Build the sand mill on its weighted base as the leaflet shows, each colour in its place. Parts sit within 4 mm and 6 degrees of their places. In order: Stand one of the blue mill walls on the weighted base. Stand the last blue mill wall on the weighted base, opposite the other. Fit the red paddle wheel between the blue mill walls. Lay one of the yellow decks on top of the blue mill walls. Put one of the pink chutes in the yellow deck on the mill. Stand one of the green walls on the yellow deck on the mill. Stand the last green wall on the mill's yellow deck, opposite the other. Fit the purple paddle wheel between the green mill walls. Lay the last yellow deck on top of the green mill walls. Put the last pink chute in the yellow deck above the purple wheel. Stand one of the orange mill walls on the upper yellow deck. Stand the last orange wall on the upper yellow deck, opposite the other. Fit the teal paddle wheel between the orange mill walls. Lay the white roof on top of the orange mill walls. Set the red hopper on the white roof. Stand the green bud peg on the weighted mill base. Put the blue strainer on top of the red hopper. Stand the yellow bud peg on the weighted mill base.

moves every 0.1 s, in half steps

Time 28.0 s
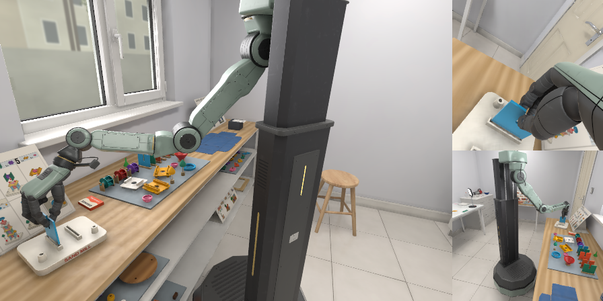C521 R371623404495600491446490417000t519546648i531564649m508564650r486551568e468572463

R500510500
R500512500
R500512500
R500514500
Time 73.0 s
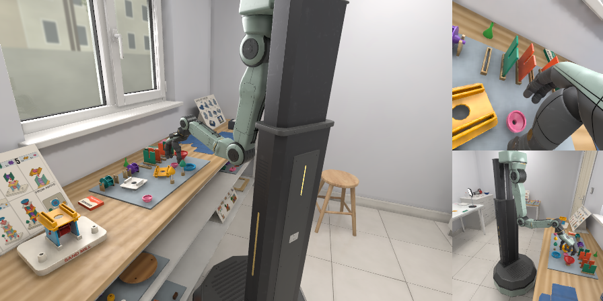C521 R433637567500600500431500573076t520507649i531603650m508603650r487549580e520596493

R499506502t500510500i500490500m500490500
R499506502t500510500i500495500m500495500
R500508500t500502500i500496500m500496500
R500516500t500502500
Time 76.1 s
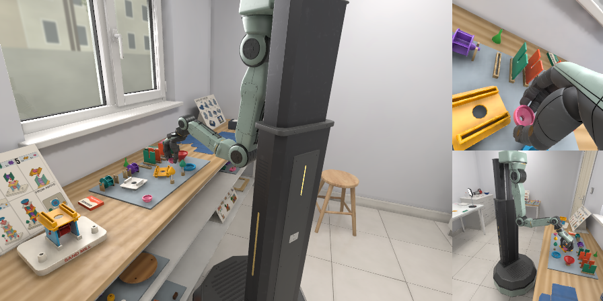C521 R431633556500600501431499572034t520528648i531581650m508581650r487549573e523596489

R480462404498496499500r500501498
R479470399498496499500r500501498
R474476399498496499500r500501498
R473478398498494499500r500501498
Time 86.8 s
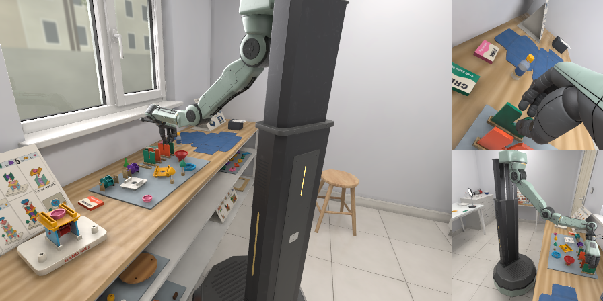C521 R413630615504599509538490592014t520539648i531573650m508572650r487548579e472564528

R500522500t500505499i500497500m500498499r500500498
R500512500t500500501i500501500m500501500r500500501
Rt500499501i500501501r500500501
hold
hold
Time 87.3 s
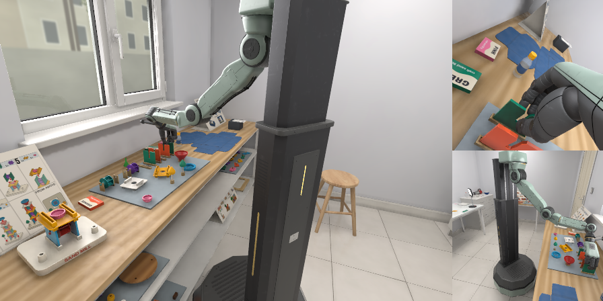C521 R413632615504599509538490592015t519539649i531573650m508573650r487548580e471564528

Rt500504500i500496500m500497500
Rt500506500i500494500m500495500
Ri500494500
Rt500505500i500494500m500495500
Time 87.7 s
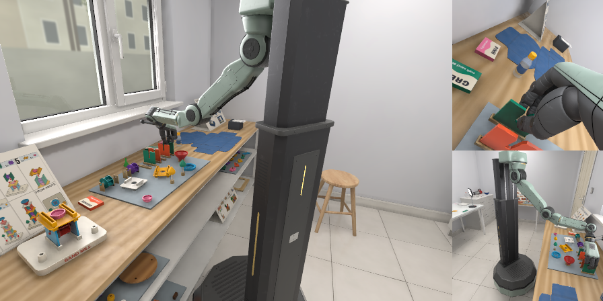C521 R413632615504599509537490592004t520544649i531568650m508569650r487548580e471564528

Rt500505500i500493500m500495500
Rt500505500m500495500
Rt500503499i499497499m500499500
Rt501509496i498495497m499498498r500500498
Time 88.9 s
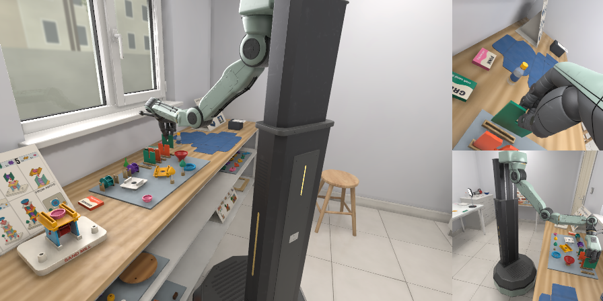C521 R413617613503599510535490593000t519547649i530564651m508566650r487549571e473567527

R501428468500484500500
R500432458501480498500r500501497
R499438443499476497500
R497440431498474499500
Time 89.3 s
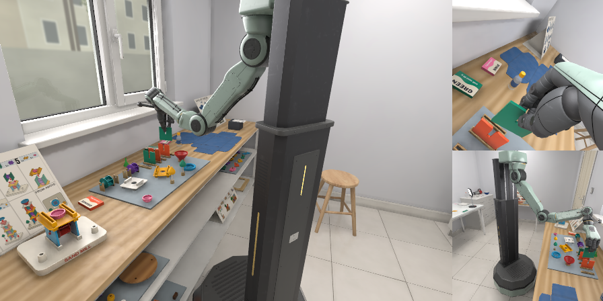C521 R413603602502599511520489597000t519547649i530564651m508566650r487550568e478573520

R495444415498468499500r500502499
R493448403498462499500
R491456397498460499500
R490464396498460499500
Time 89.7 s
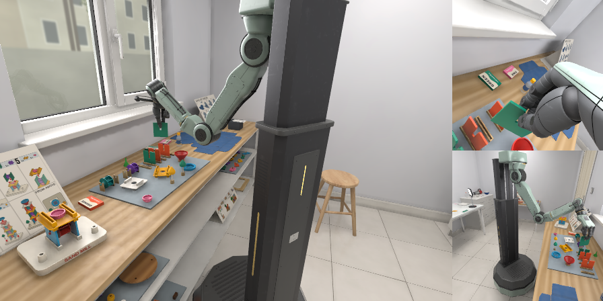C521 R411592581499599511492489599000t519547649i530564651m508566650r487552567e483581510

R489472398498458499500
R488476400498458499500
R488480402498458499500
R487484404498458499500
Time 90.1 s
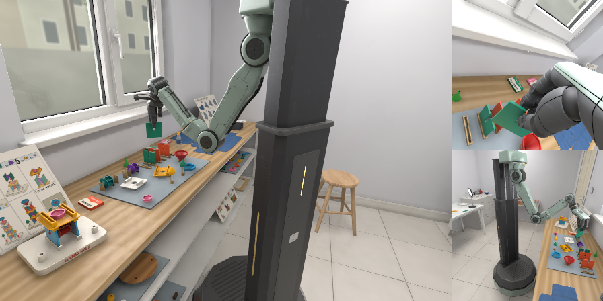C521 R408586559496599511461489591000t519547649i530564651m508566650r487552567e488586502

R486488406498458499500
R485490407498458499500
R485490407497456501500
R484492409497456501500
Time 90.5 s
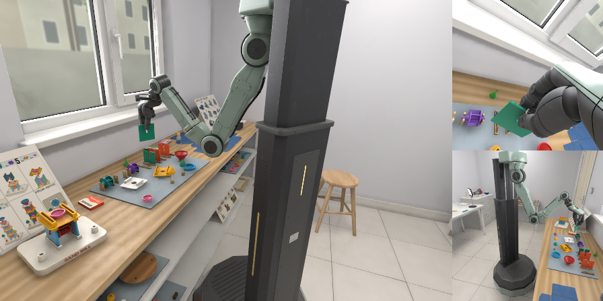C521 R405584538493599509434489574000t519547649i530564651m508566650r487552567e493589496

R484494409498458499500
R483496411498458499500
R483496411497458501500
R483496411497458501500
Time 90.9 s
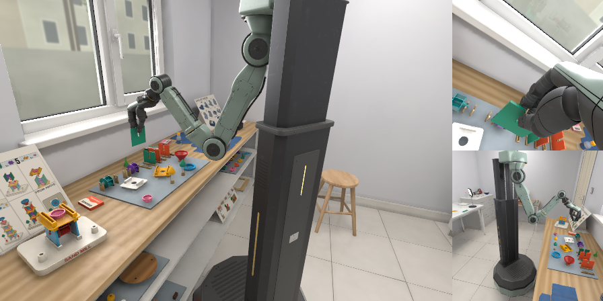C521 R402583519491599506414489550000t519547649i530564651m508566650r487552567e495590492

R483498411498458499500
R482500413498458499500
R481502412497456501500
R479502411497456501500
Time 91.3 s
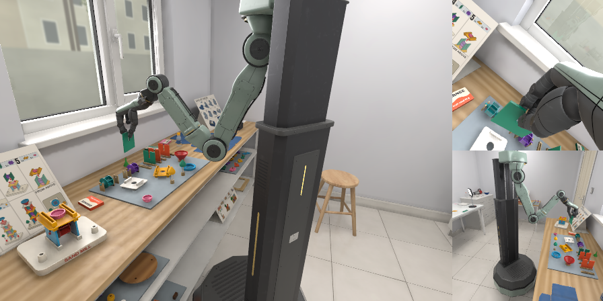C521 R398583499490599503403489520000t519547649i530564651m508566650r487552567e494590488

R479502411498458499500
R480502409498458499500
R478504408497458501500
R476504407497458501500
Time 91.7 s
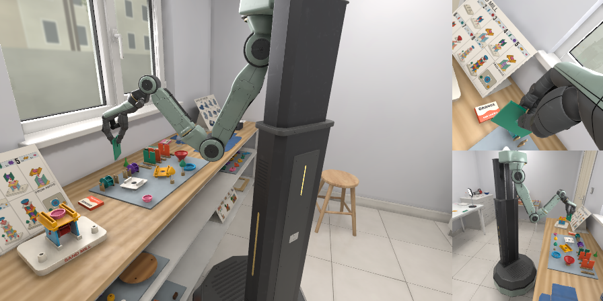C521 R393583479490599500401490488000t519547649i530564651m508566650r487552567e491589485

R475506406497458501500
R474508403497458501500
R473508400497456501500
R473510398498456499500
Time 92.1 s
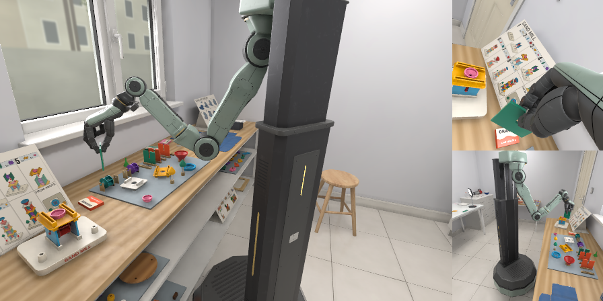C521 R388585458491600496410490457000t519547649i530564651m508566650r487552567e485586481

R469512395497458501500
R468514390497458501500
R465516386497460501500
R464518385497460501500
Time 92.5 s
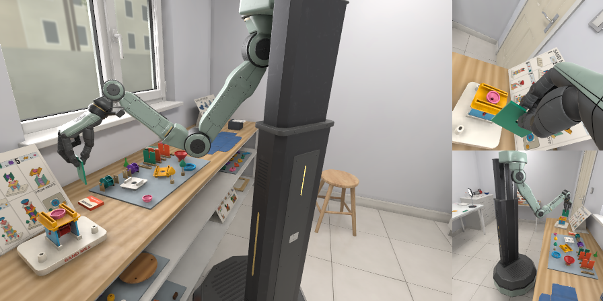C521 R381588433493600494428491432000t519547649i530564651m508566650r487552567e476581475

R464522385499462502500
R463526387499466502500
R463530394497476501500
R466534408497488501500
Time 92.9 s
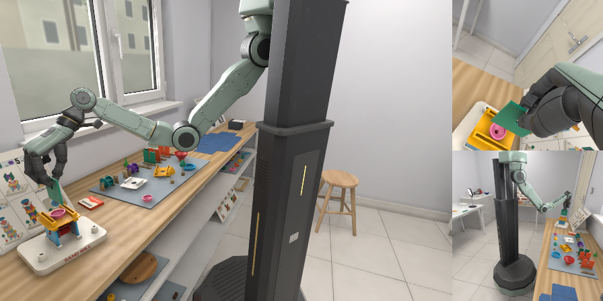C521 R373594410495600492444491417000t519547649i530564651m508566650r487552567e466572465

R478534440
R489532472
R498522492
R500508500t501512496i499493497
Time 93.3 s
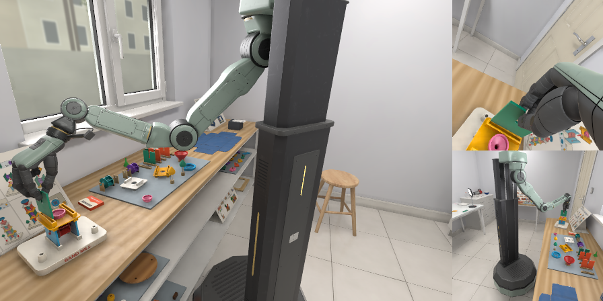C521 R371600404495600492445490417000t519547649i530564650m508566650r487552567e465569462

R500502500499498502500t501509497i499494497m500495497
Ri499495498
hold
hold
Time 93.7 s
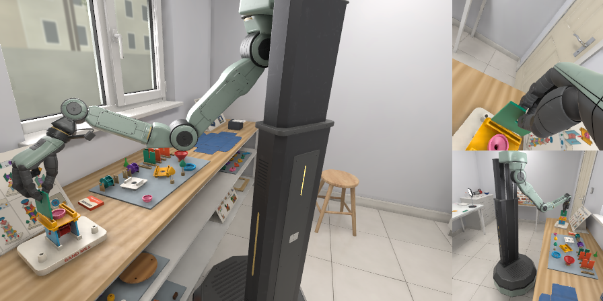C521 R370600404494599492446490417000t519547649i531564650m508566649r487552567e465569462

R499500502502504501500
R499502502504508500500
R500502500505510499500
R500502500505510499500
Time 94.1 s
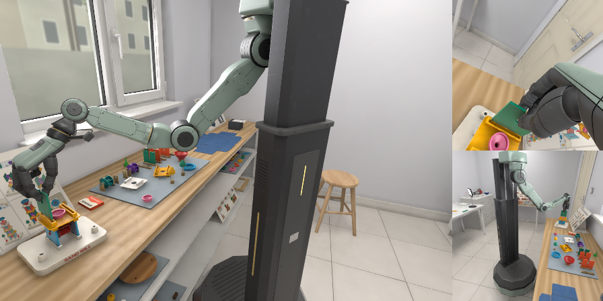C521 R370600404494600495441493420000t519547649i531564650m508566649r487552567e465570461

R502504501504506500500
R502506501
R500508500
R500510500
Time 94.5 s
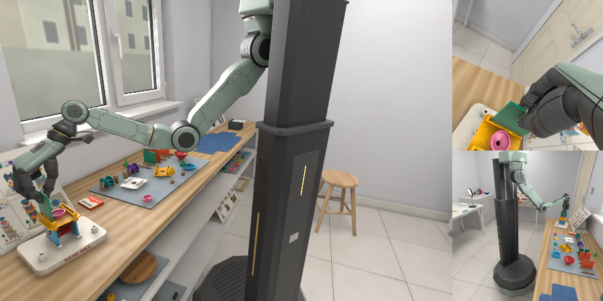C521 R370602404494600496439494421000t519547649i531564650m508566649r487552567e466570460

R500512500
R500514500
R500516500
R500514500
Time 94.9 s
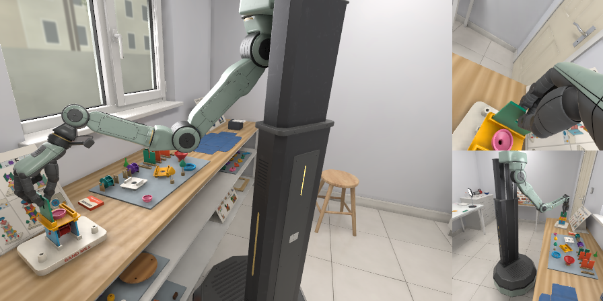C521 R370605404494600497439494421000t519547649i531564650m508566649r487552567e467571461

R500508500
hold
R502500501
hold
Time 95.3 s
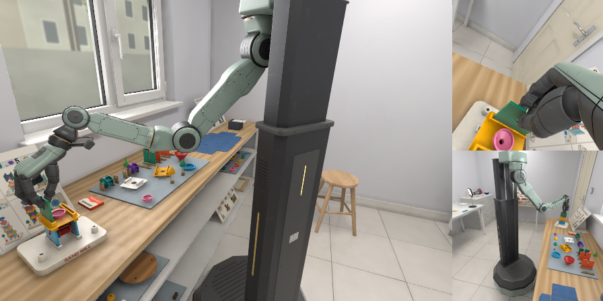C521 R370606404494600496439493421000t519547649i531564650m508566649r487552567e467571461

Rt501508497m499496498
Rt500503499i500498499m500498499
R500498500t500499500i500501500m500501500
hold
Ri500501500m500501500
Rt500499500i500501500m500501500
R502496501t500498500i500503500m500502500
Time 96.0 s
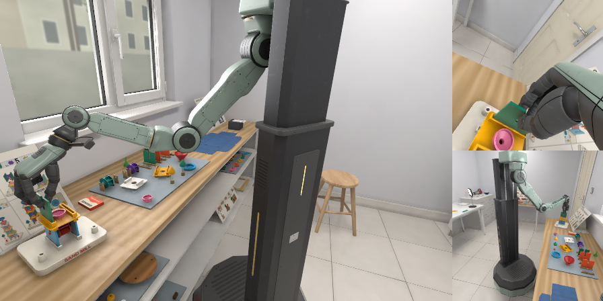C521 R370606404494600497439494421002t519545649i531566650m508567650r487552567e467571461

R502486501t500494500i500507500m500506500r500499502
R500472500t500491500i500510500m500509500r500497507
R499462502t500493500m500507500r500497508
R501458505r500498508
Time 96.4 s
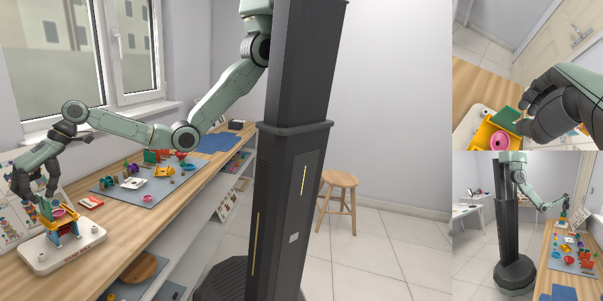C521 R370601404494600496439493421019t519537649i531575650m508576649r487549573e466570461

R504462528r500499506
R509470555
R513478580502498501500
R516482598501496503500r500500501
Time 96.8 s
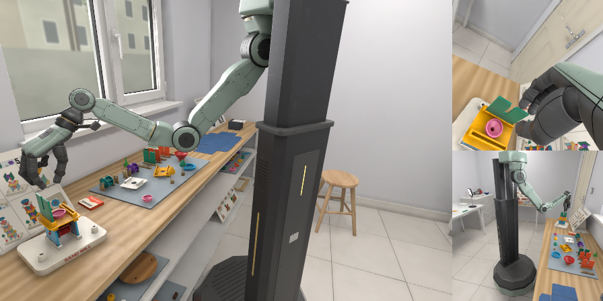C521 R372593415493600497440493420021t519536649i531576650m508576649r487548579e467572465

R518490606502496504500
R517492608503496502500
R517494608505496503500
R517498608504494505500
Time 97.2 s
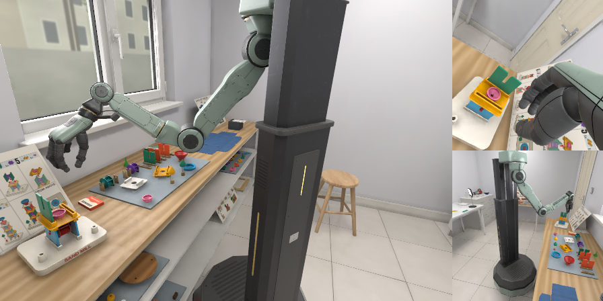C521 R376591439489599498443492419021t519536649i531576650m508576649r487548580e471577476

R517500608504494505500
R519502609504494505500
R517502608504494505500
R517504608504494505500
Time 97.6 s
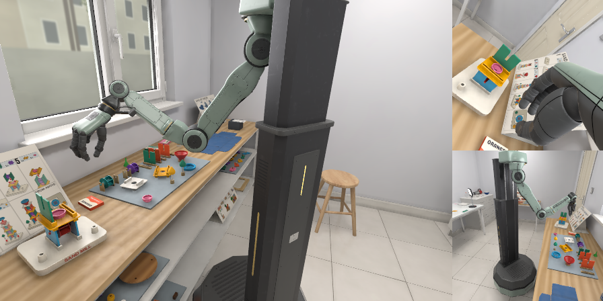C521 R380591462484599500447491416021t519536649i531576650m508576649r487548580e475580486

R517508608504494505500
R517508608506494506500
R517508608506494506500
R518510606503494507500
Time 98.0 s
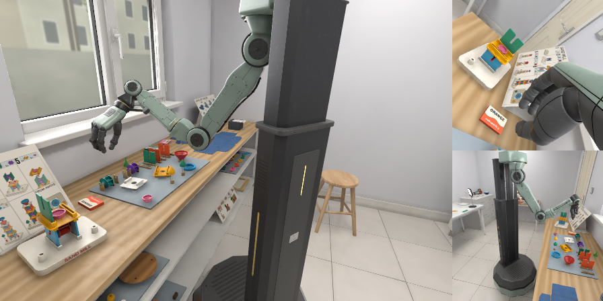C521 R383592486479598502451491413021t519536649i531576650m508576649r487548580e478581496

R518514606503494507500
R518514606506494506500
R518514606506494506500
R516516605503494507500
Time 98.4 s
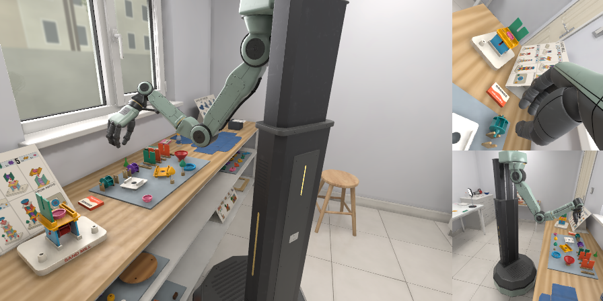C521 R387595510473596504456491411021t519536649i531576650m508576649r487548580e481581506

R516518605503494507500
R517520604503496507500
R517522604503496507500
R517524604504494505500
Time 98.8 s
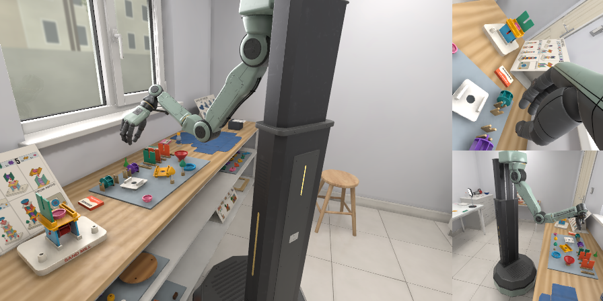C521 R391600533468595504461490409021t519536649i531576650m508576649r487548580e483579516

R517526604504496505500
R517530604503496507500
R517536601503496507500
R516542598504496505500
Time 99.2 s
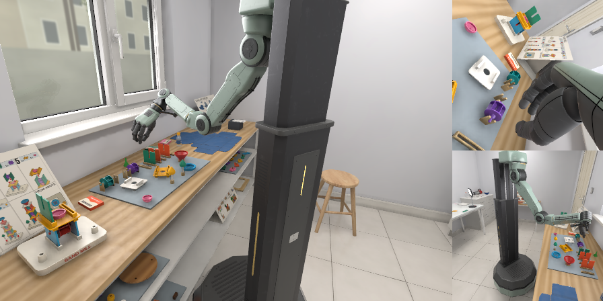C521 R394607556463593504465490407021t519536649i531576650m508576649r487548580e483573528

R514548585
R511554572502500501500
R507552544502500501500
R503542518
